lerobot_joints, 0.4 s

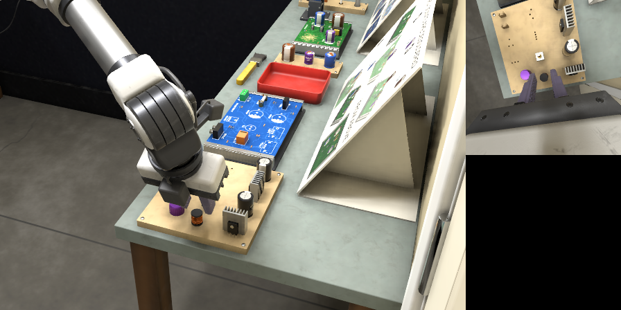R joints -47 104 106 141 114 82 -127, 605 -58 53, 36 20 -91, 49 -87 0, 29. Torso joints 629. Base. Camera 217 -598 612, 53 62 -58, 77 -64 1
{"j1.pos": -47.1, "j2.pos": 104.4, "j3.pos": 106.1, "j4.pos": 140.9, "j5.pos": 113.7, "j6.pos": 82.4, "j7.pos": -127.1, "grip.pos": 26, "t1.pos": 629.2, "forward.pos": 0.0, "left.pos": 0.0, "turn_left.pos": 0.0}

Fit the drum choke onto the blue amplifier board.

{"j1.pos": -46.5, "j2.pos": 104.1, "j3.pos": 108.3, "j4.pos": 140.6, "j5.pos": 115.4, "j6.pos": 81.4, "j7.pos": -127.9, "grip.pos": 26, "t1.pos": 627.8, "forward.pos": -0.1, "left.pos": 0.0, "turn_left.pos": 0.0}
